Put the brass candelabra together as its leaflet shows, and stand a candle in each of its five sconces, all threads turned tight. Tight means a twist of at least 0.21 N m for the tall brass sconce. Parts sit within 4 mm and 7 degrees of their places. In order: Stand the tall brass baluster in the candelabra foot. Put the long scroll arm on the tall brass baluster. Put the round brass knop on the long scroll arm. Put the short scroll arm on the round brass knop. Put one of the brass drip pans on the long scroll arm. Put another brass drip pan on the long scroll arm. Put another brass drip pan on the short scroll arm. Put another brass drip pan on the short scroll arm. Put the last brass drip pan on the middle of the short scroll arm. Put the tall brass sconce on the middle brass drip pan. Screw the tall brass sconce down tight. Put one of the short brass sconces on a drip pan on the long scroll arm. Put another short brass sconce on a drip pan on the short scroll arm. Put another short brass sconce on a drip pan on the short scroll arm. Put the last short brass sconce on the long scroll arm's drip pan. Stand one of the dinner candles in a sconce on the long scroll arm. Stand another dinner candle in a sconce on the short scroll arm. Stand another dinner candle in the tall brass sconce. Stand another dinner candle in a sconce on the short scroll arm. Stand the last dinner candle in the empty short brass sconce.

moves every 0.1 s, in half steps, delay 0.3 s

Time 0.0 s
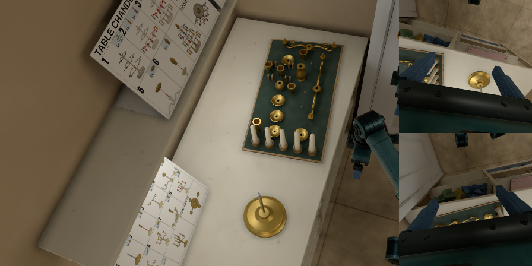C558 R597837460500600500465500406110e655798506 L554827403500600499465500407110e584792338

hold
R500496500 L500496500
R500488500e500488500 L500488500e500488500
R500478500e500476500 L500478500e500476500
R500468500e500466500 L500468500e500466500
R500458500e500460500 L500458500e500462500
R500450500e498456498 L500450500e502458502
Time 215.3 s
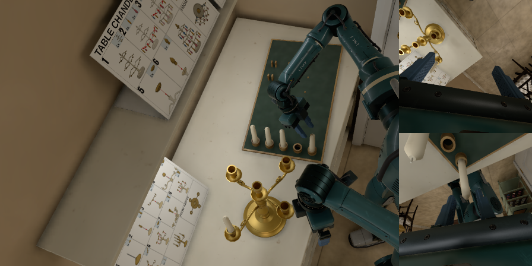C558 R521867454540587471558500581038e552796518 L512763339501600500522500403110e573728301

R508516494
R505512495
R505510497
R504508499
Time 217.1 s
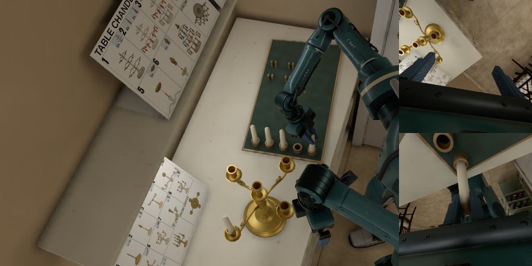C558 R526878450540587472557500582017e549798517 L512763339501600500522500403110e573728301

R482426488500508500500
R463414475500516500500
R445408463498522500500
R434408456498528500500e458490486
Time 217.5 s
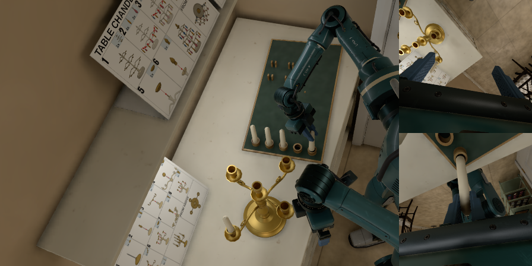C558 R525869450539587471559501581017e552796518 L512763339501600500522500403110e573728301

R428410455500530500500e451488483
R425412452500532500500e446486478
R423416450498532500500e445482471 Le500502500
R421418451498532500500
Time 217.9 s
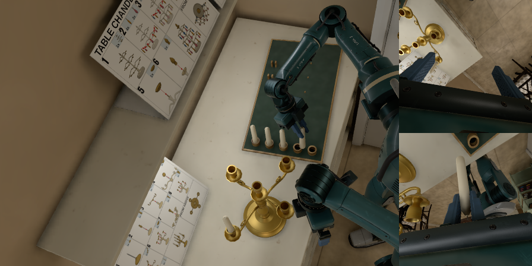C558 R514850443534587465571501570017e548794516 L512763339501600500522499403110e573728301

R419420451500534500500
R417420449500536500500
R417422449500534502500
R415426448500536502500
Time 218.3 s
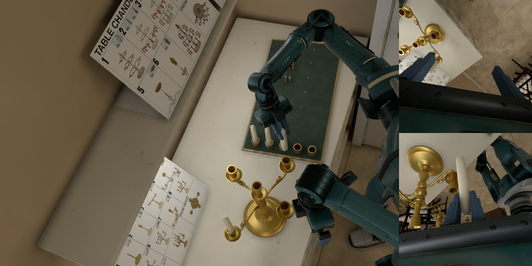C558 R500833433526587458584501554017e536790510 L512763339501600500522499403110e573728301

R413430448500538502500
R411436447500536502500e450460438
R411442447500536502500e457462437
R420462453500534502500e466468443
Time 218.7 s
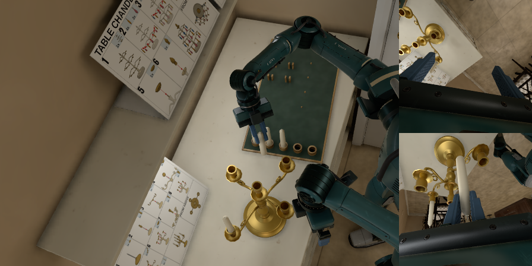C558 R479814421513587452596500527017e523784499 L512763339501600500522499403110e573728301

R433482460500528502500e472480451
R454506475500518502500
R476522488500510502500
R490518498
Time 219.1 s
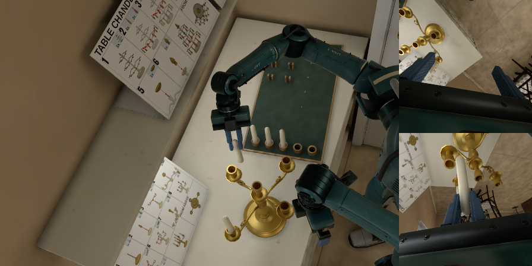C558 R461801409499587450600501500017e513776486 L512763339501600500522499403110e573728301

R498508502500502500500
hold
hold
hold
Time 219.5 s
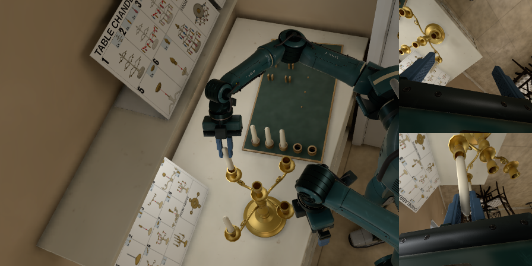C558 R454804405494587450600501491017e511777482 L512763339501600500522499403110e573728301

R500504498
R500508498502500498500
R500510498
R500510498
R500510500
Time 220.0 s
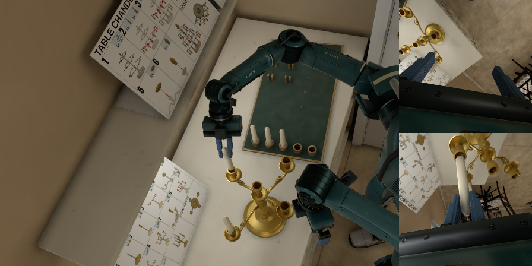C558 R454804405494587451600501490017e511777482 L512763339501600500522499403110e573728301

R502510500
R502510500
R500510500
R500510500
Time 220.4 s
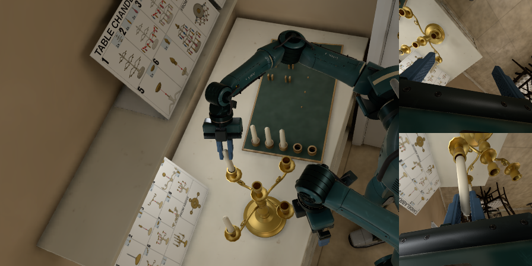C558 R454806405495587451600501490017e510777481 L512763339501600500522500403110e573728301

R500510500
R500510500
R500510500
R500510500
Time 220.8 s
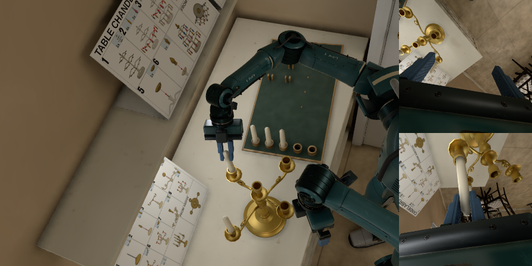C558 R454808405495587451600501490017e511778482 L512763339501600500522500403110e573728301

R500510500
R500510500
R500510500
hold
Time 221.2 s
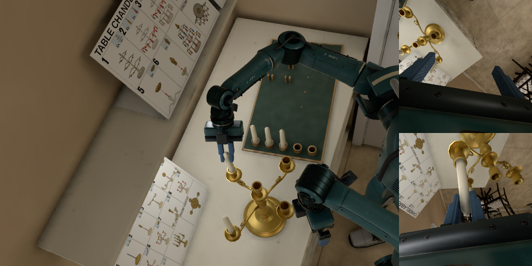C558 R454811405495587451600501490017e511779482 L512763339501600500522500403110e573728301

hold
R500500500
hold
R500500500500500500513
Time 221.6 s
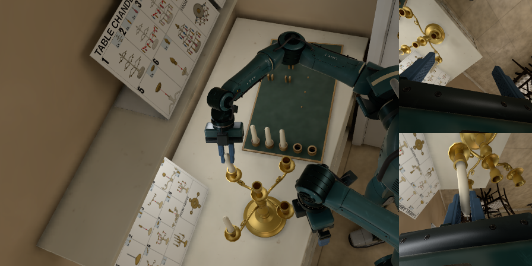C558 R454813405495587451600501490017e511780483 L512763339501600500522500403110e573728301

hold
hold
hold
R500496502
R502482511
